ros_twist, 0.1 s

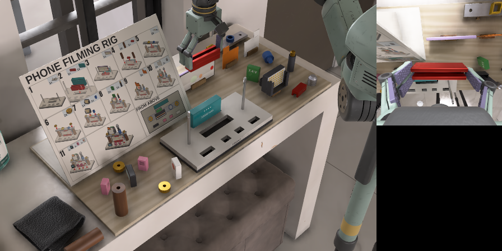R 671 118 169, 1 0 -100, -2 -100 0, 109. Base. Camera -235 953 1039, 56 -48 -68, -65 -76 0

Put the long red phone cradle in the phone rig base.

twist: {linear: {x: -0.190, y: 0.087, z: -0.067}, angular: {x: 0.00, y: 0.00, z: 0.00}}
gripper: {position: 0.104}
cmd_vel: {linear: {x: 0.000, y: 0.000}, angular: {z: 0.00}}
